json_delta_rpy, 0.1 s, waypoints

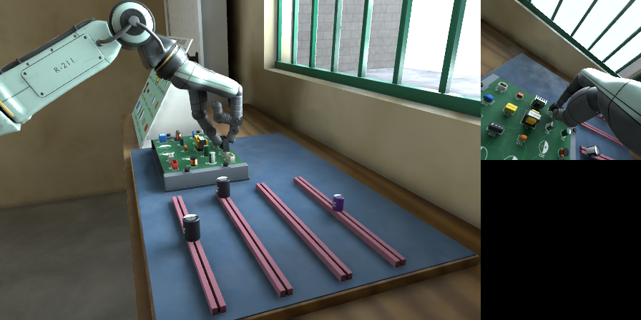R 648 157 84, 13 3 -99, 99 3 13, 0, tips 20 43 148, 21 71 150, 8 53 78, -13 51 69. Base. Camera 551 -527 291, 18 92 -35, 98 -19 -2

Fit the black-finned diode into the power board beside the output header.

{"arm": {"position": {"x": -1.0, "y": -0.9, "z": -3.1}, "rotation": {"roll": -0.1, "pitch": 0.1, "yaw": 0.1}, "grip": 0.01, "thumb": {"thumb_x": 0.8, "thumb_y": 5.4, "thumb_z": -1.4}, "index": {"index_x": 0.9, "index_y": -5.0, "index_z": -1.3}, "middle": {"middle_x": -0.1, "middle_y": -0.6, "middle_z": 0.6}, "ring": {"ring_x": 0.0, "ring_y": -0.7, "ring_z": 0.0}}, "base": {"forward": 0.5, "left": 0.0, "turn_left": 0.0}}
